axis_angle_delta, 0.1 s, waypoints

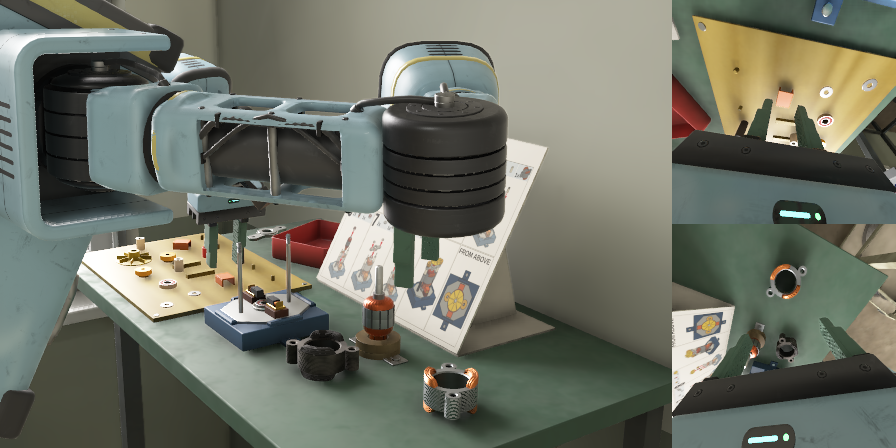R 414 -319 160, 0 0 -100, -87 -50 0, 94. L 437 138 44, 3 17 -99, -99 15 0, 32. Base. Camera -297 -1055 500, 60 75 -28, 78 -63 0

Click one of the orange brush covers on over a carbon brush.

right position: 0.0 0.0 0.0; rotation: -0.29 0.05 -0.96 0.7
left position: 0.0 0.0 -0.9; rotation: -0.81 0.58 -0.03 0.8
base: 0.0 0.0 0.0
